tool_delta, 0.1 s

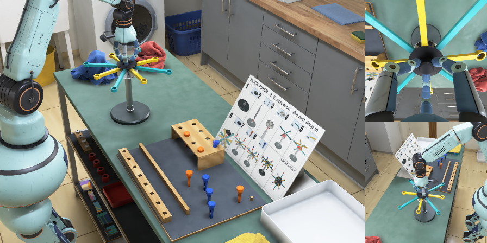R -225 893 1757, 0 100 0, 2 0 100, 27, tips 0 -22 146, 20 10 146, -18 11 146. Base. Camera 1158, 0 56 83, 100 0 0

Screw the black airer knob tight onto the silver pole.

R500500499500500554485t500512495i482492492m516490492 B500500500
